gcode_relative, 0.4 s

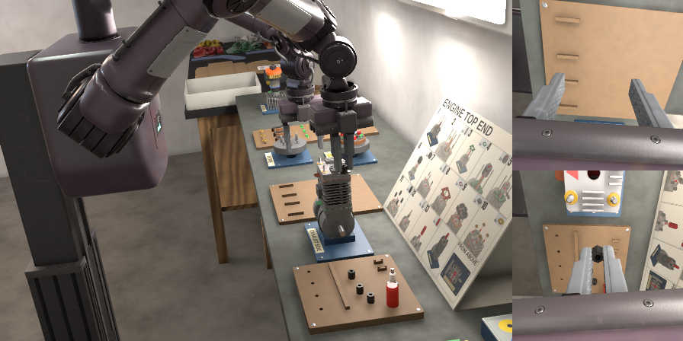R 484 -74 202, 1 0 -100, 99 13 1, 11. L 454 254 129, 0 0 -100, 100 1 0, 69. Base. Camera 278 -1108 630, 3 93 -38, 99 -8 -11

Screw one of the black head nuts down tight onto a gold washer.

T1 G91 G1 X-23.3 Y42.5 Z21.8 A0.2 B0.3 C37.8 S0.0
